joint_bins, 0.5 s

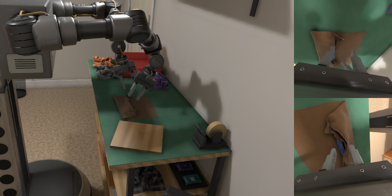R joints 98 -6 -130 65 -65 50 71, 496 -51 64, -47 1 -88, -88 2 47, 38. L joints 93 19 -107 115 -58 -22 86, 492 46 77, 27 -29 -92, 95 -6 30, 46. Torso joints 674. Base. Camera 212 -1134 608, 28 85 -44, 96 -27 8

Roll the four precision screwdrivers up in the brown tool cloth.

145 173 160 229 137 18 184 89 141 92 126 78 92 199 139 93 129 128 128 128
